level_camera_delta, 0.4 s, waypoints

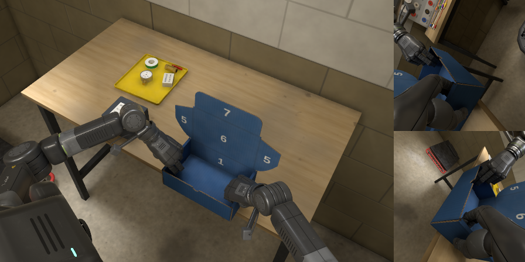R 132 965 534, 23 94 25, -82 5 57, 6, tips 15 45 123, 23 66 124, 6 66 124, -10 43 56, -22 42 51. L -75 967 669, 21 94 28, -71 -5 70, 5, tips 18 -42 123, 23 -63 124, 7 -59 125, -10 -43 56, -22 -42 51. Base. Camera 1870, 0 77 64, 100 0 0

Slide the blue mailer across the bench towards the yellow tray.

R499499497501500500494t502514494i500497499m500495498r501500499l501500500 L500498497500500500495t499487494i500505498m499508497r500501501l501500500 B531513500
